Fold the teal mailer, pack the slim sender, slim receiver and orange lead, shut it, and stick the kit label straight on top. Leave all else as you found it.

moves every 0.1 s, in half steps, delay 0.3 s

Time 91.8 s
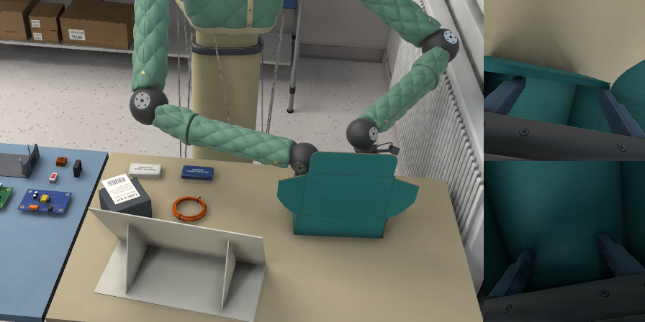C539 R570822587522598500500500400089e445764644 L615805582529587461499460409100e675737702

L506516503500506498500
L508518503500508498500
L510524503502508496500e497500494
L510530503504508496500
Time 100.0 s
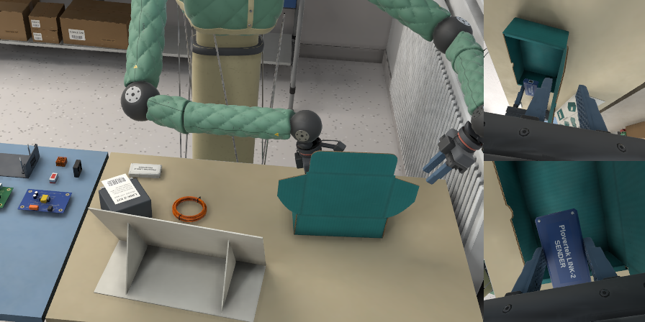C539 R572797588525597500498501400051e439755637 L637761563450586504497503400034e676719688

R494560501e517514510
R494536503
R494522503
R498508502
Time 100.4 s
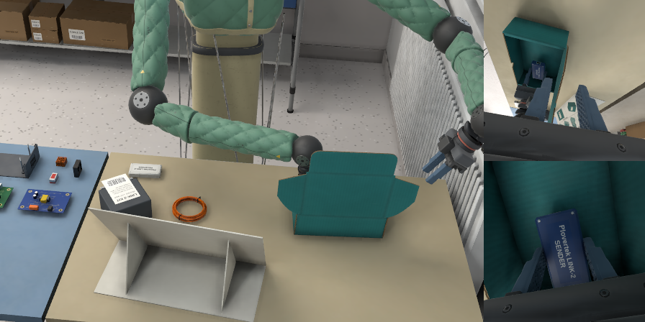C539 R573816587526597500498501400051e444761642 L636761563450587504497503400034e676719688

R498500502500500498512
hold
R496498502500500500500
hold
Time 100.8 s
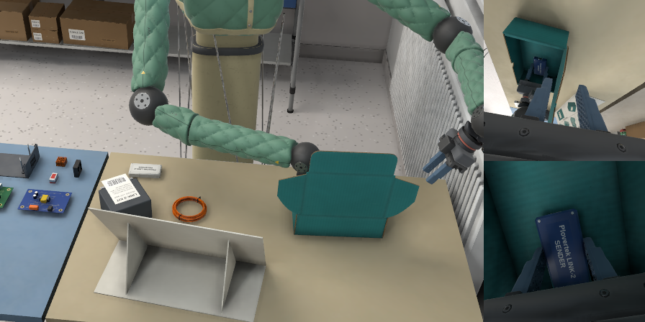C539 R573821587526597500497500400051e444763643 L637761563450587504497503400034e676719688

R498498502
hold
R498490502
R499452506
R497412508
R495394509
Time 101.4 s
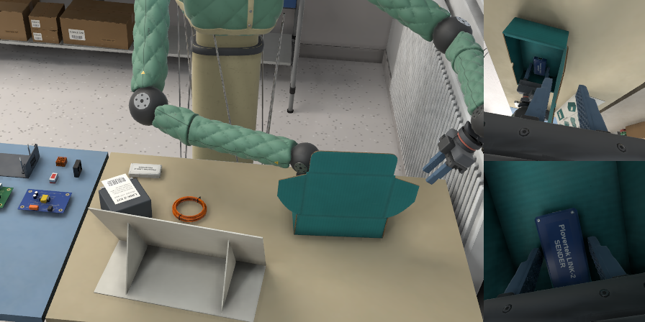C539 R573821587526597500497501400063e444763643 L637761563450587504497503400034e676719688

R489400509500500500513
R459422508
R424450505
R402478507e424492503
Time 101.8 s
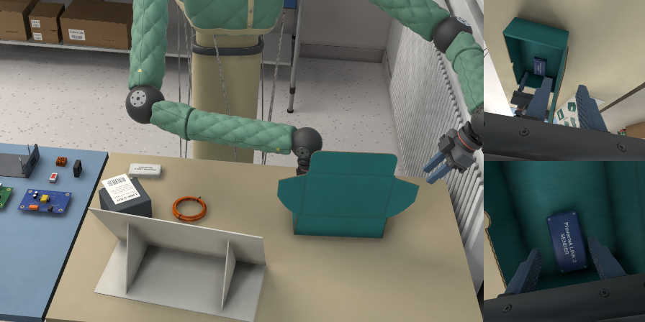C539 R573806588526597500497500400063e442759640 L637761563450586504497503400034e676719688

R396490510
R395496516
R398500524
R400504529
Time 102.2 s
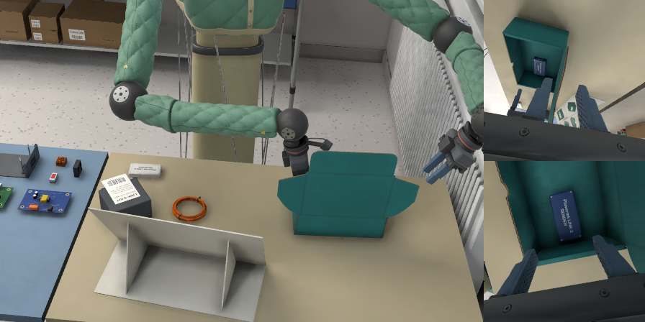C539 R559794590526597499497500400076e428756639 L637761563450586504497503400034e676719688

R401508535
R405508537
R403510537
R403508537
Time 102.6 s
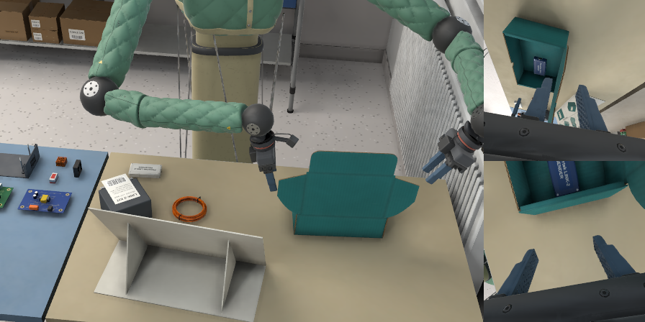C539 R536794594526596499497500400076e406756645 L637761563450587504497503400034e676719688

R403508539
R403508537
R403510537
R405508537
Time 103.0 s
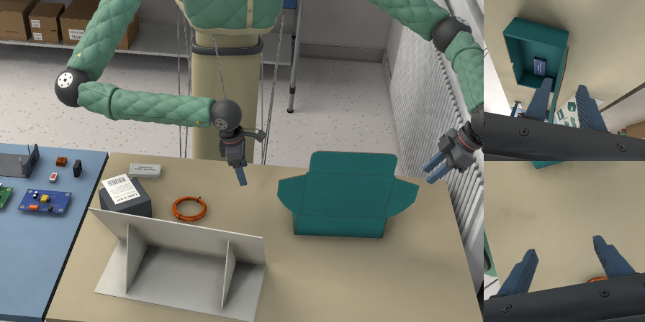C539 R515797602526596499497500400076e386756656 L637761563450587504497503400034e676719688

R405508537
R403508537
R401510539
R401510539e427456555
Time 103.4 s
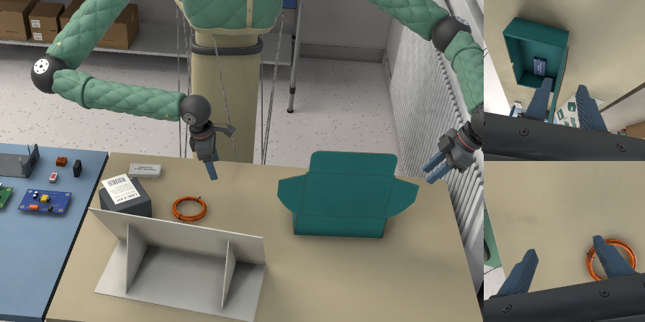C539 R494799611526597499497500400076e366752668 L637761563450587504497503400034e676719688

R401508537
R401508537
R403510539
R403510537
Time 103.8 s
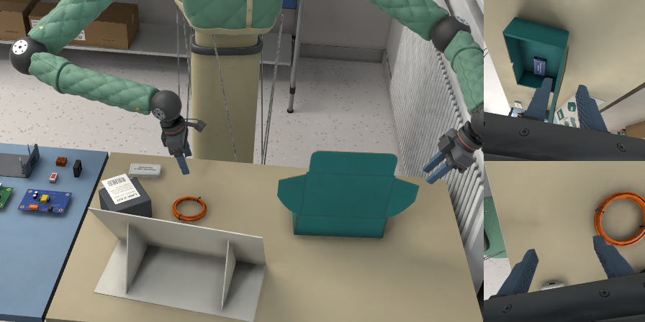C539 R473801619526596499497500400076e348743682 L637761563450587504497503400034e675719688

R407516537
R423536533
R442552527
R469536515
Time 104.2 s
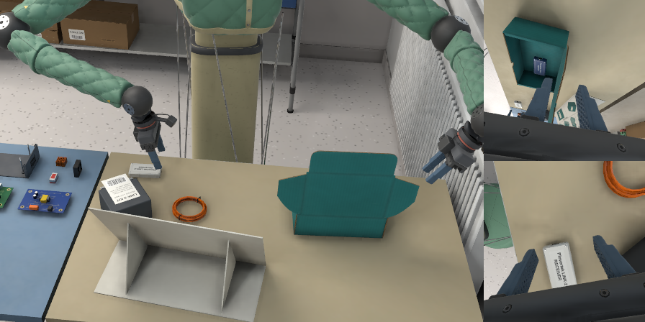C539 R451804627526597499497500400076e333731697 L637761563450587504497503400034e675719688

R490510505
hold
hold
hold
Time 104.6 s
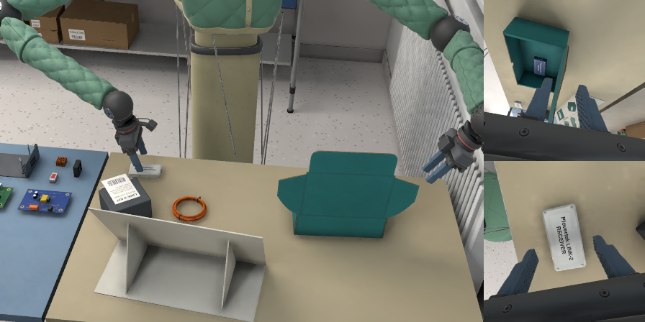C539 R438812632526596500497500400076e326725706 L636761563450587504497503400034e675719688

hold
R500498504
R502498504
hold
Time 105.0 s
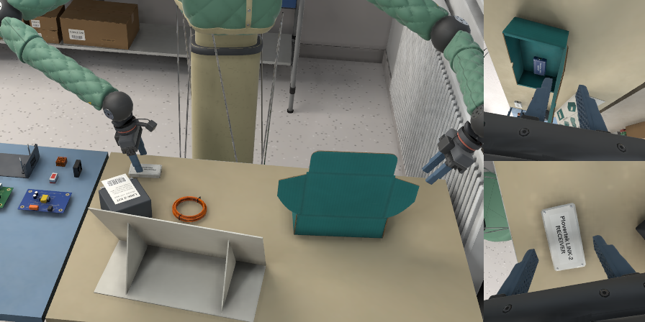C539 R438812632526597500497500400076e326725706 L636761563450587504497503400034e675719687

hold
hold
R506520501
R512540501500504500500
R512540501
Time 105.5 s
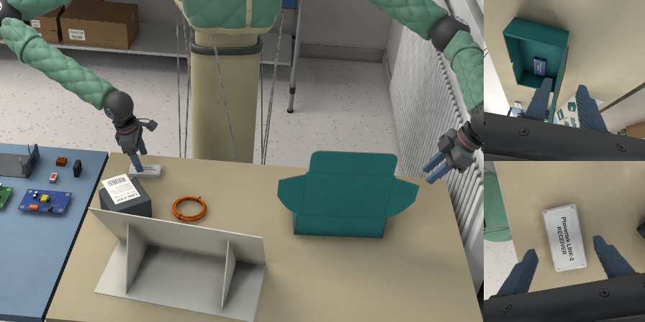C539 R439813633526597500497500400076e326725706 L636761563450587504497503400034e675719687

R508530501
R504514502
hold
hold
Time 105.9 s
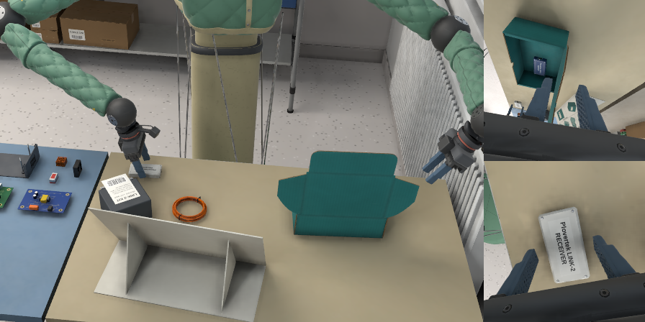C539 R441819632526597500496501400076e329730705 L636761563450587504497503400034e675719688

R498498502500500500460
R498498502500500500460
R498498502500500500460
R500498502500500500460
R500498502500500500490
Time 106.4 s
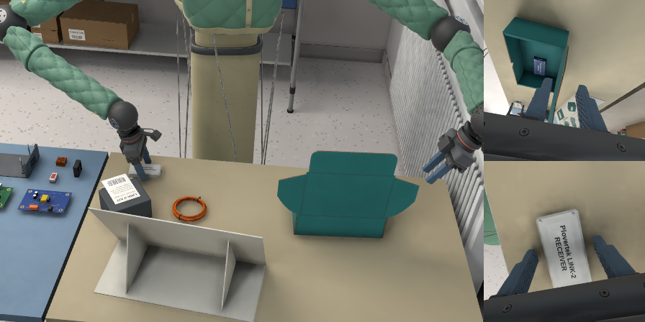C539 R441821632526597499496501400076e329731705 L636761563450587504497503400034e675719688

R500498502498500500490
R498498502498500500490
hold
R498492504
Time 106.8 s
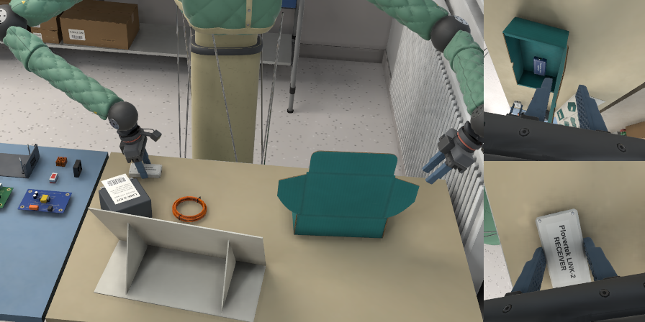C539 R442821632526596500496501400051e330731705 L636761563450587504497503400034e675719688

R499454514
R500420524
R500438520
hold
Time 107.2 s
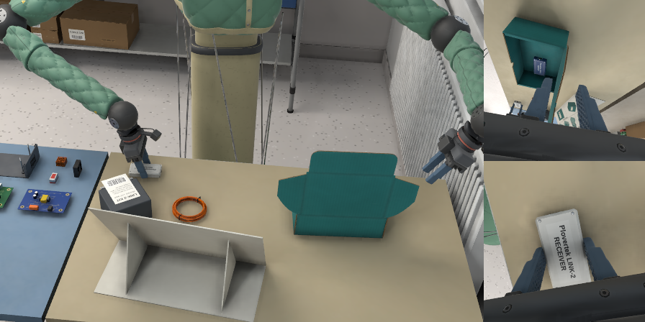C539 R441821633526597499496500400051e329731705 L636761563450587504497503400034e675719688

hold
hold
hold
hold
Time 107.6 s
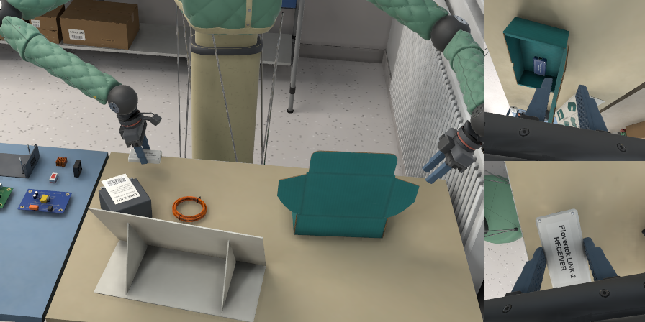C539 R442810636526597499496500400051e326725706 L637761563450587504497503400034e675719688

hold
R498496502
hold
R498498502
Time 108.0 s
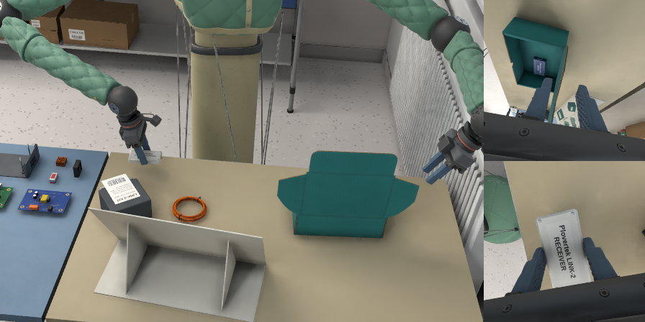C539 R442810636526597499496500400051e326725706 L636761563450587504497503400034e675719687

hold
hold
R518462502500512500500
R538430502500526500500
R563438490500530500500
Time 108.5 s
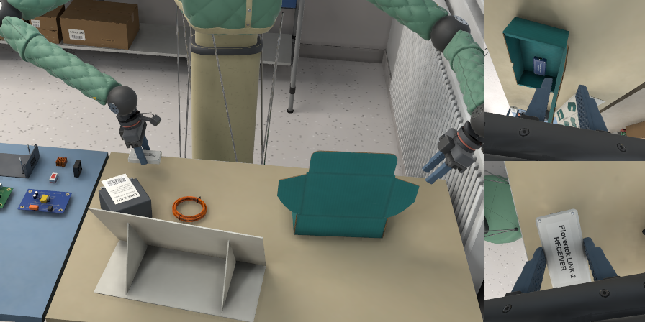C539 R441810636526597499496500400051e326725706 L636761563450587504497503400034e675719687

R582464472500530500500
R593482461500528500500e570576427
R594488457500528500500
R592488457500526500500
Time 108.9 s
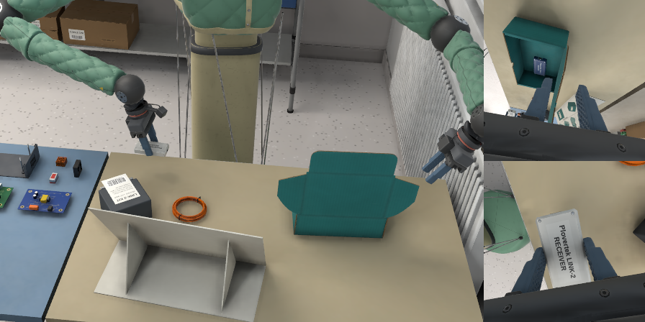C539 R449800635526597495480500402051e329728703 L636761563450587504497503400034e675719688

R591488461500526500500
R591488463498526500500
R591490463498526500500
R591490459498526498500
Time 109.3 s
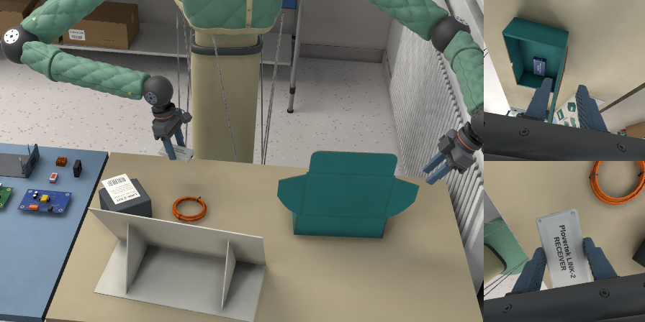C539 R470797625524597491460501408051e344743688 L636761562450587504497503400034e675719687

R591490459500524498500
R591488459500524500500
R590488457498526500500
R589490460498526500500
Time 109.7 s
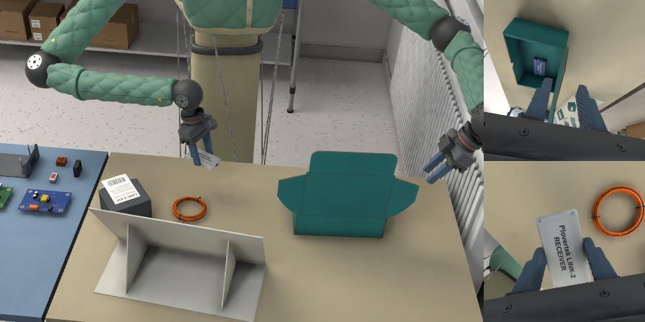C539 R490796616521597485443500418051e364756675 L637761563450587504497503400034e675719688

R587488462500526500500e606522450
R589488462498526500500e608516450
R591488459498526498500
R593488459498526498500
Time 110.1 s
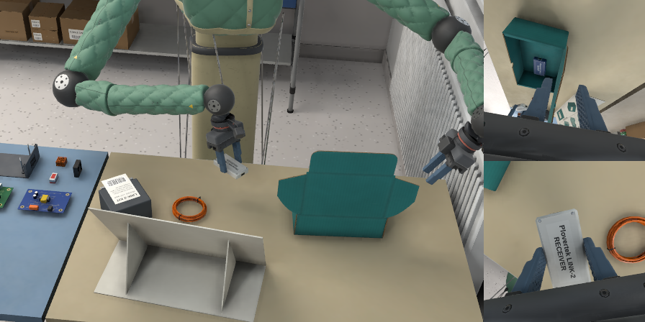C539 R511794606518597482428500431051e386765664 L637761563450587504497503400034e675719688

R589490464500524500500
R594490469500524500500
R594490473498526500500
R599492481498526500500
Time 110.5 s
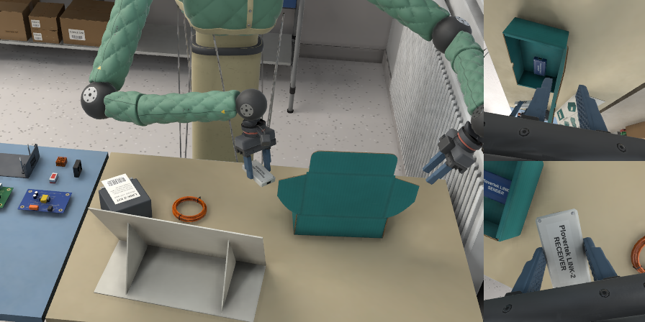C539 R531793597514597478415500447051e409768655 L637761563450587504497503400034e676719688

R597494489498526498500e617494483
R598496495498526498500e615490487
R598496495500524500500e620490491
R598496497500524500500e622488497
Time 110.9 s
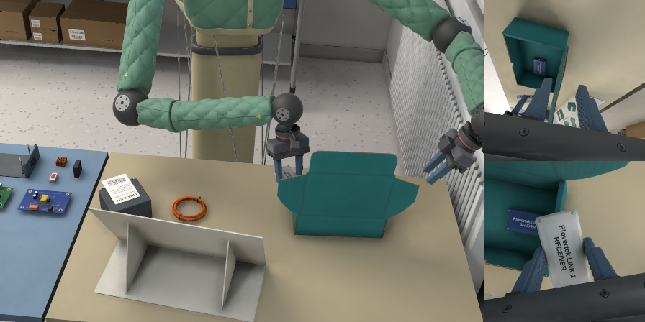C539 R553791590509597476407500464051e434769650 L637761563450587504497503400034e676719688

R600496497498526498500e623482501
R598498497498526498500e621474503
R592504497500524500500
R568536496500518500500
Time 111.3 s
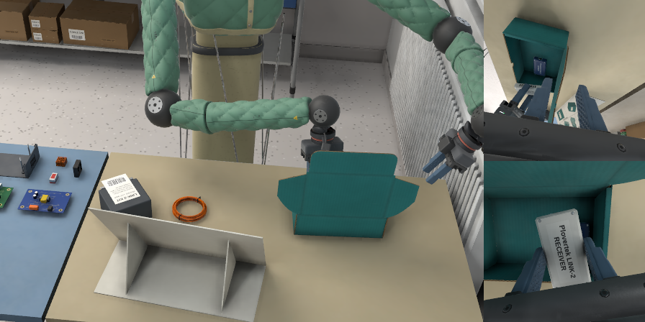C539 R575791589504597475401500483051e458768648 L637761563450587504497503400034e676719688

R536570495498510498500
R512590495
R497592494e518510516
R494578497e515506513
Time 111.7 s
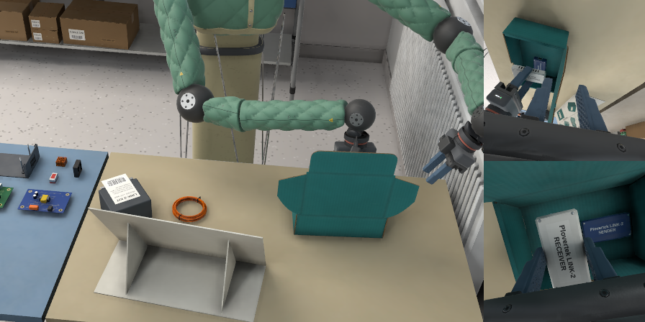C539 R595795587499597475400499501051e480764650 L637761563450586504497503400034e675719688

R494556501e517504510
R496536504
R498522504
R498508502
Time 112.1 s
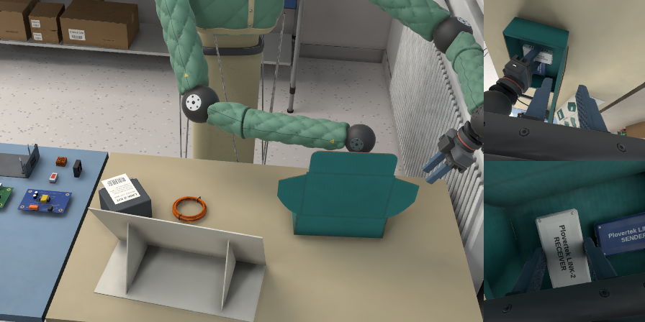C539 R597815586499597474400500503051e482768654 L636761563450587504497503400034e675719688

R496500502500500500512
R496500500
hold
hold
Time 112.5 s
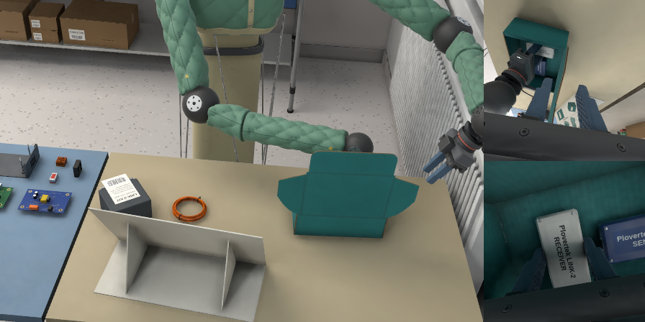C539 R597821586500596474400500502051e482769656 L637761563450586504497503400034e676719688

hold
hold
R498488504
R499452506
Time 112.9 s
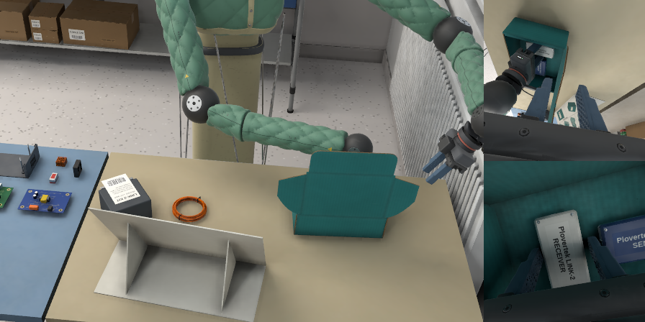C539 R597821586500597474400500503063e482769656 L637761563450587504497503400034e675719688

R497412508
R497396508e510470475
R489398509500500500477e504470474
R457424508e476488480
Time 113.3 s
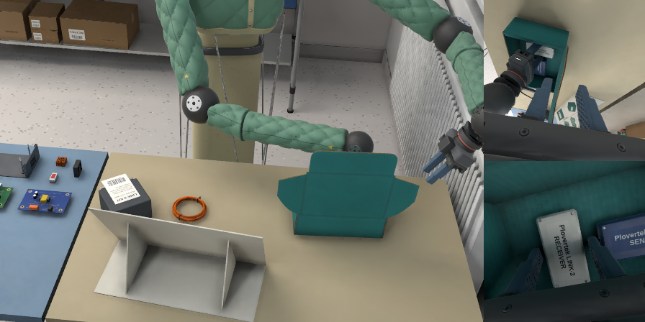C539 R597817586500597474400500503063e482769655 L637761563450586504497503400034e676719688

R420454507498500500500e445508487
R402478505e427516495
R396490504e422516499
R394496504498500500500e420516501
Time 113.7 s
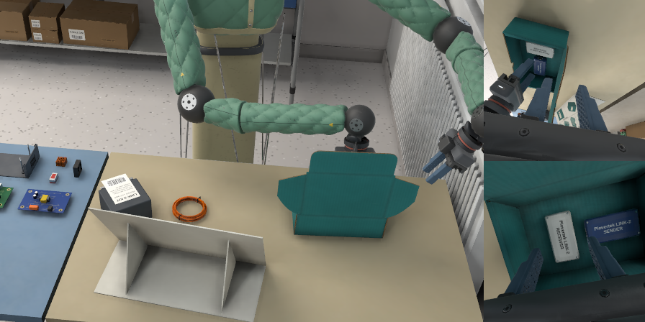C539 R593797588500596473400501502053e477766651 L637761563450586504497503400034e675719688

R394496506e418516504
R396496506498500502500e418512506
R398500505e421510509
R396504506498502500500e417510514
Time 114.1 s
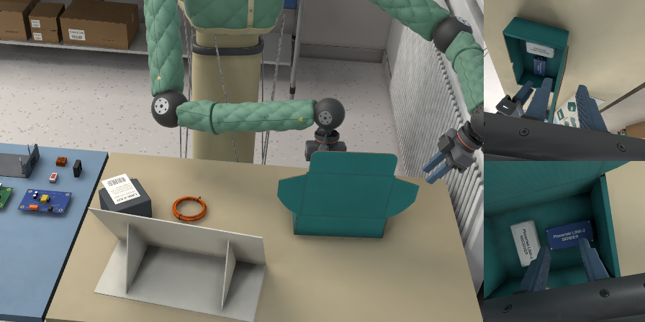C539 R571794589500596472400501502040e457771651 L636761563450587504497503400034e675719688

R394508508e413510518
R395514512498500500500e416508522
R397516512e416504524
R399518511498500500500
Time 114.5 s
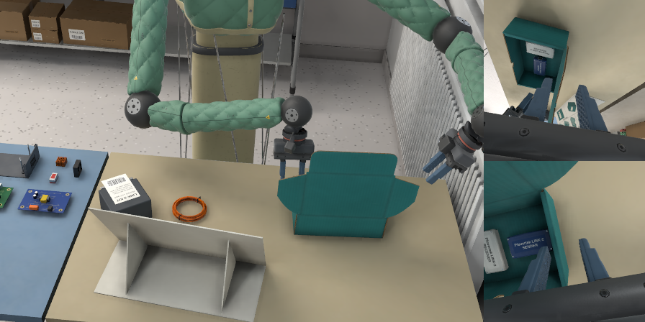C539 R549794590500595470400501502040e436774654 L637761563450586504497503400034e676719688

R398518509
R399520511498500502500
R398520509
R398522509498500500500e417488536
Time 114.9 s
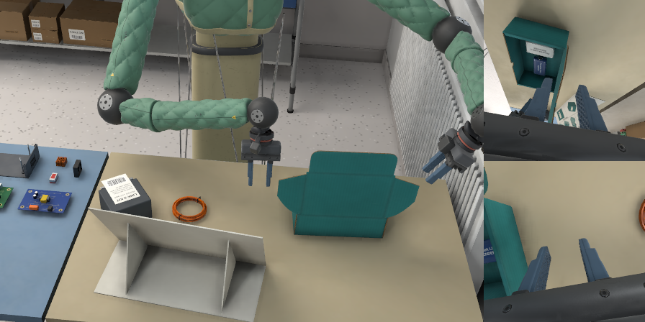C539 R526798592500595469400501502040e414776661 L637761563450587504497503400034e676719688

R402526509e419486536
R416544500498500500500e439492534
R433556492496500500500e458498528
R463538493e483500514
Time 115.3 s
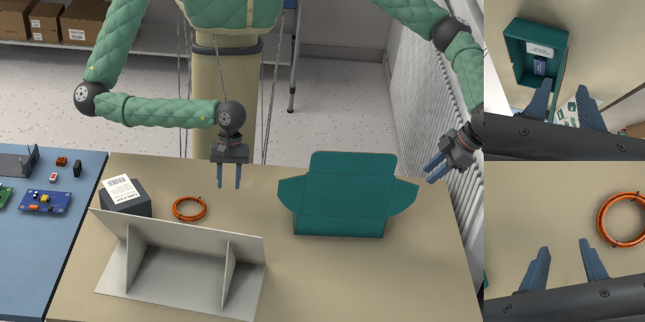C539 R504803594500594467400500502040e394775670 L637761563450586504497503400034e675719688

hold
R498498500
hold
hold
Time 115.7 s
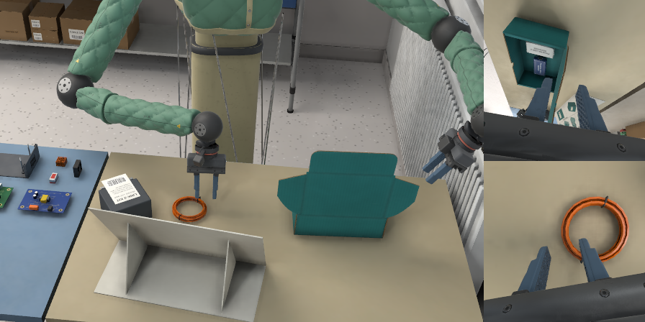C539 R490813593500594465400500502040e382774678 L637761563450587504497503400034e675719688

hold
hold
R496496502
hold
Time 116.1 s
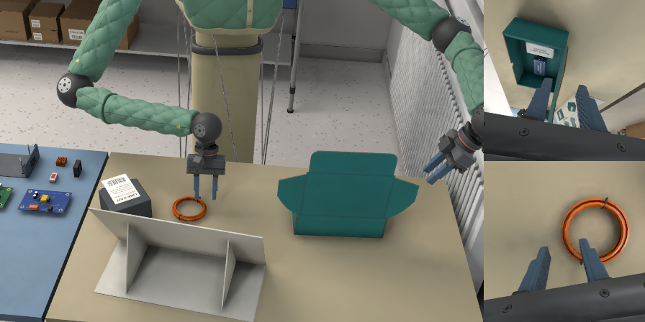C539 R490813593499594465400500502040e382774678 L637761563450586504497503400034e675719688

hold
hold
R499520492
R499540484
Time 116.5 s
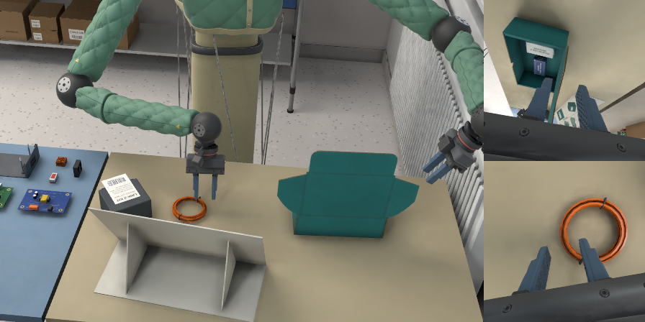C539 R489813593499594465400500502040e382773678 L637761563450587504497503400034e675719688

R499540486
R497528490
R498512496
hold
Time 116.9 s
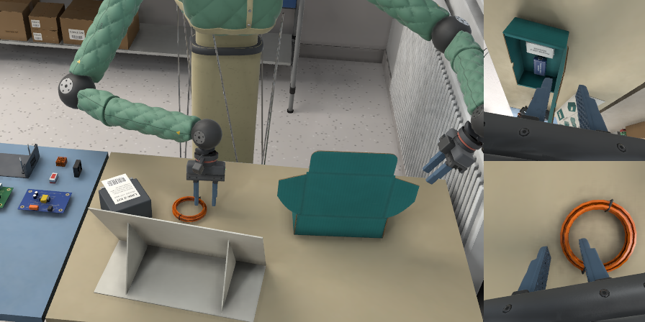C539 R489819590499594466400500502040e383775678 L637761563450587504497503400034e675719688

hold
R498498502500500500460
hold
hold
hold
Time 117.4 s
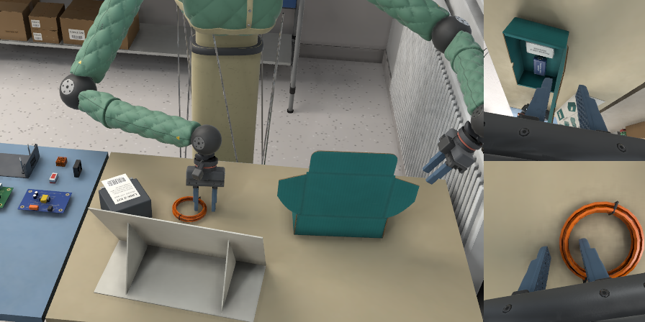C539 R489822589499594465400500502040e384775679 L637761563450587504497503400034e675719688

hold
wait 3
R499474510
R500430522
R498424524e496484482
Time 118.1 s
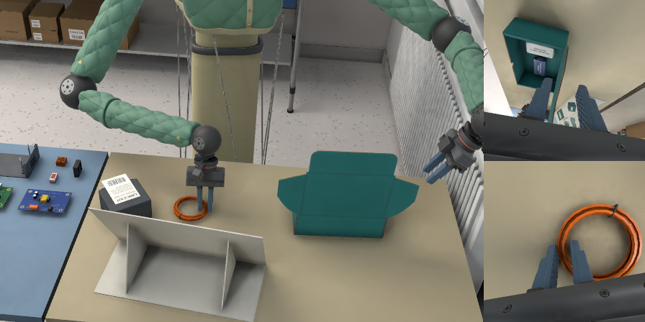C539 R489822589499594466400500502018e384775679 L637761563450587504497503400034e675719688

R497458514e501488484
hold
hold
hold
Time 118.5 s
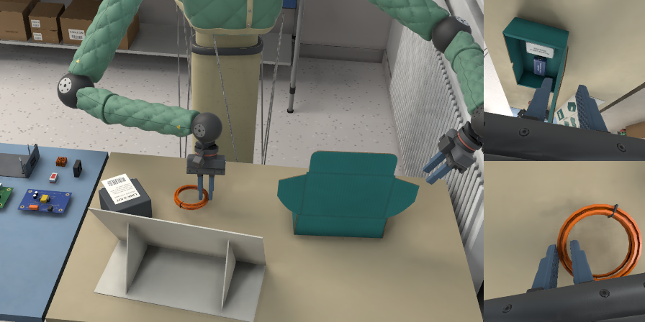C539 R490811593500594465400500502018e382773677 L637761563450586504497503400034e675719688

hold
R517458510
R540426516
R569432510
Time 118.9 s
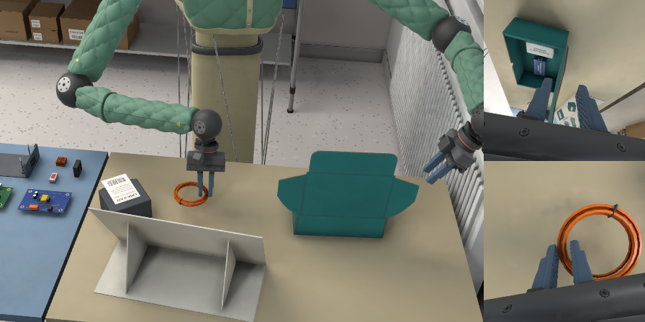C539 R490810593499594466400500502018e382773677 L637761563450587504497503400034e675719688

R591458502
R600472495e598508447
R602478493e600504451
R602480493e602502454
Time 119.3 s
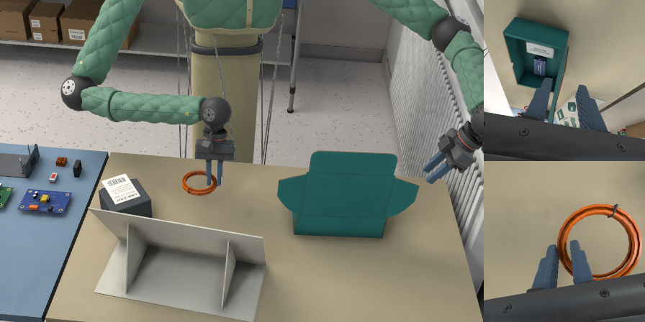C539 R498800595500594465400500502018e389773672 L637761563450587504497503400034e676719688

R600480495e605500460
R602480495e605498462
R602482495e607494464
R600484493e604490468
